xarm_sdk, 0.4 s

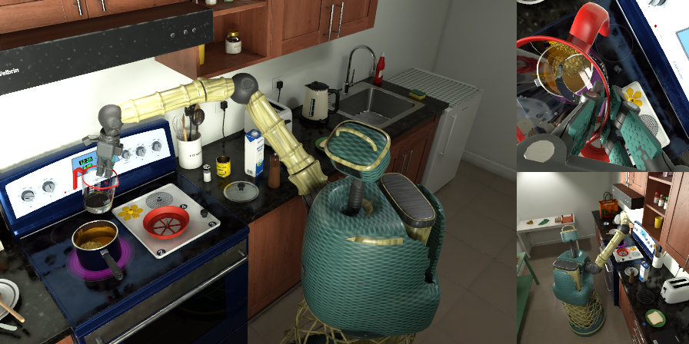R 865 -368 320, 27 -5 -96, -24 -97 -1, 8. Base. Camera 586 1014 1224, -17 -81 -57, -98 19 2
arm.set_servo_cartesian([865.0, -367.8, 320.1, -179.2, -15.9, -14.2])
arm.set_gripper_position(64)
base.move(0.0, 0.0, 0.0)

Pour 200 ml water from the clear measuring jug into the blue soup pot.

arm.set_servo_cartesian([759.8, -344.1, 338.8, -176.1, -1.5, -15.1])
arm.set_gripper_position(0)
